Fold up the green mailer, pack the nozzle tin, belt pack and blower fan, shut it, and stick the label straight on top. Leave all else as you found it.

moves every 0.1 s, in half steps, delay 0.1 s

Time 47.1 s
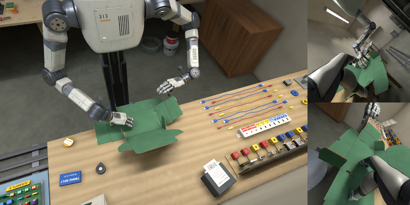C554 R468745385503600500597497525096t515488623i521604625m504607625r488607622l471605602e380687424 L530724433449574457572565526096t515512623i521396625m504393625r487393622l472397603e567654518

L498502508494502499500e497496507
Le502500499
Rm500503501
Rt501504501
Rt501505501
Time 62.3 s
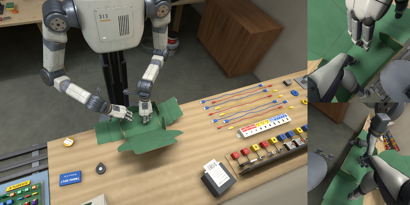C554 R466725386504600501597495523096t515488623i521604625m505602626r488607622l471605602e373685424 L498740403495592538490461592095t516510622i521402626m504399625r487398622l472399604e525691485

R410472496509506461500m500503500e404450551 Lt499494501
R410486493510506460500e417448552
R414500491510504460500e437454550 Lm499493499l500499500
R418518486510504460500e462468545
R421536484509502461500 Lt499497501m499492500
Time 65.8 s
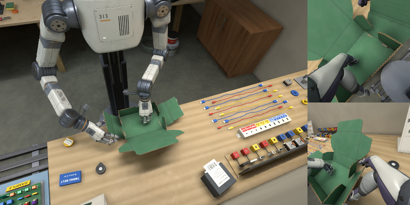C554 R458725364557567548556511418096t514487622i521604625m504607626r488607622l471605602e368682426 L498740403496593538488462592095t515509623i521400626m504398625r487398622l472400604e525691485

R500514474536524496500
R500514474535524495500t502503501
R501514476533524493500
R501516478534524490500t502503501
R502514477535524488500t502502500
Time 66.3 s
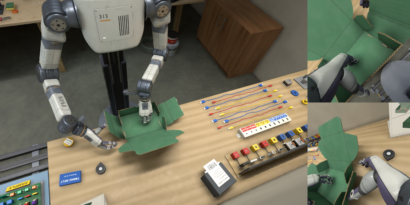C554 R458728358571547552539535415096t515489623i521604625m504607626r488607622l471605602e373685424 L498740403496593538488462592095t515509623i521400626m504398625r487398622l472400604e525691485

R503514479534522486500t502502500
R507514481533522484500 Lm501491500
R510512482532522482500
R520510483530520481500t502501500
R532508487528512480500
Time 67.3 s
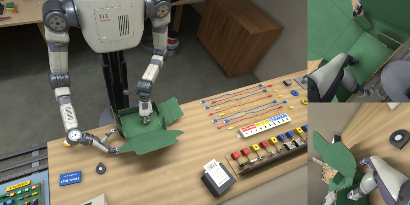C554 R471729355582506556543558431096t517491623i521604625m504607626r488607622l471605602e388689417 L498740403496593538488462592094t515509623i521400626m504398626r487398622l472400604e525691485

R504486554478464502500t499501501 Lm501490499
R501486554474468512500t499500500
R500488552472472515500 Lm501490499
R498492539476480515500
R499496522488490507500m500499500
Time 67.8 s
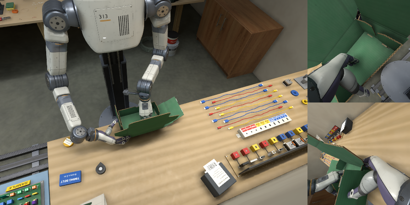C554 R472726368562521575560548436096t516492624i521605625m504607625r487608621l471605602e384688416 L498740403496593538488462592094t515509623i521400626m504398625r487398622l472400604e525691485

Rm500498500r500497501
Rr500495502
R503502501m500497500r500494502
Rm499496501r501493502
hold
Rr501493502
Rr501492502
Rm500496501
Rr500492502 Lm501489498
Rm500496500r500492502 Lt499495501
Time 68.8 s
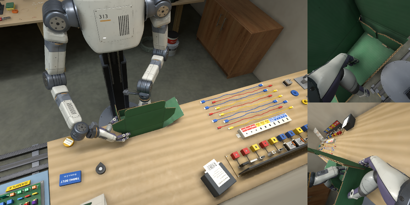C554 R471726371558528576561546436096t516491623i521604625m504606625r487608621l471605602e382687416 L498740403496592538488462592095t515509623i521400626m504398625r487398622l472400604e525691485

Rr501492503
Rt500501500r501492503
Rr501492503
Rm501497501r501491502
Lm500489499
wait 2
Rm500498500
Rm500499500
Rt501500500
Lm500488500
hold
R505500504503502501500m500499500
R514498508499514506500
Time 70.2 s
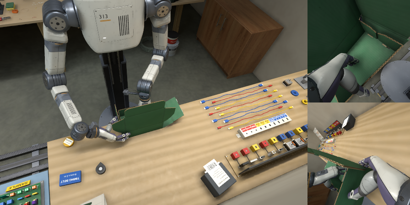C554 R471726370558528576561546436096t515491623i521604625m504605625r487607622l471605602e382687416 L498740403496593538489462592094t515508623i521400626m504398626r487398622l472400604e525690485

R519498512498526508500
R520498516497534507500m500501500r501492502
R517500515498536504500
R515504516494538499500e506504584 Lt500496501m500487498
R512508516494538494500e513504589
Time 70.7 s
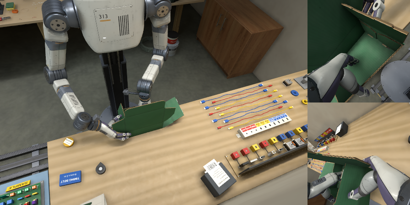C554 R475726372574534557541545421096t515492623i521604625m504606625r488606622l471605602e381688430 L498740403496593538489462592094t515508623i521400626m504399626r487398622l472400604e525690485

R510512515493538493500t502500500
R510518515490536492500r499494501
R510524515484532494500e508492568
R510530515478528495500t501501500e497490552
R506534513473522498500e495490536 Lm500486498
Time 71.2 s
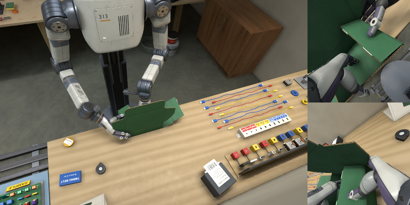C554 R477729374589535531520531407096t518491623i522605624m504606625r489604622l471605602e383687447 L498740403496593538489462592094t515509623i521400626m504398626r487398622l472400604e525690485

R504534510472520504500t499502501r498497501e504494536
R499528506480522513500t497502501i499501500r498498501e522494550
R497518502488524519500r498500501e540496560
R497510502t495502500r499501500e534496547
Ri499499500r499500500e519498523
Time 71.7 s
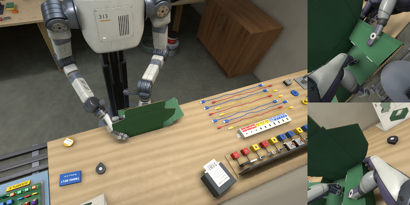C554 R477733374589545511503517402096t518491624i521607624m504606625r487605622l471605602e387686457 L498740403496593537489462592094t515508623i521400626m504398625r487398622l472400604e525691485

Rt495501500i500498501r499500500 Lm499486498
R498508497t495501500
hold
Ri500497501r501500500 Lm500486498
Rt495501499r501500500 Lm500486497
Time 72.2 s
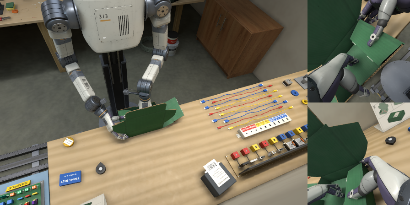C554 R477733374588545510503517402096t516492623i521608623m504606625r486605622l471605602e388686457 L498740403496593538489462592094t515508623i521400626m504398625r487398622l472400604e525690485

Ri500497501
Rt496501500i500497501r500501500
Rt497502501
Ri499497501r500501499
hold
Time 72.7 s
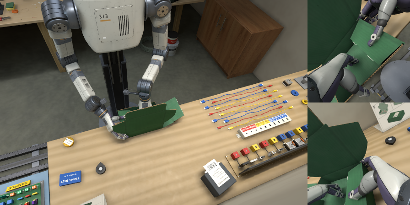C554 R477734374588546510502517402096t515492624i521606624m504606625r487607622l471605602e388686457 L498740403496592538489462592094t515508623i521400626m504397625r487398622l472400604e525691485

Rt497501500
Rt497500499 Lm499487499
Lt500496501
hold
Ri500497501
Rt497501500
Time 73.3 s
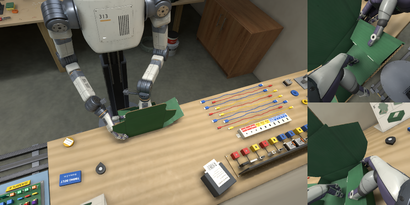C554 R477733374588546510502517402096t515492623i521606624m504606625r487607621l471605602e388686457 L498740403496592538489462592094t515508623i521400626m504398625r487398622l472400604e525691485

hold
Ri500496501
Ri499496501
Rt497501500i499495501
Ri499495501 Lt500499500i500495499m499482498r500495500l500496498
Ri499495501 Li500495498m499481497
Ri499494502 Lm500480497
Rt498501500i499494502
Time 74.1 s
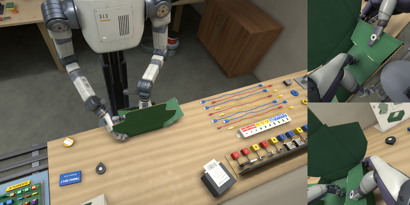C554 R477734374588546510502518402096t515492623i521603625m504606625r487607621l471605602e388686457 L498740403496593538489462592096t515508623i521395624m504398626r487393622l472396603e525690485

Ri500492502 Lm500479496
Lm499478496
Ri500491502 Lm499477495
R500504500i499492502 Lt500499500
Ri499491502 Lm499476494
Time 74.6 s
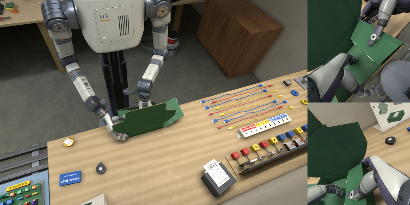C554 R477734374588546510502517402096t516491623i521601625m504606625r487607621l471605602e388686457 L498740403496593537489462592096t515509623i521395624m504397626r487393622l472396602e525690485

hold
Lm500475494
hold
Rt497501500 Lt500498501m500474493
hold
Lm500473492
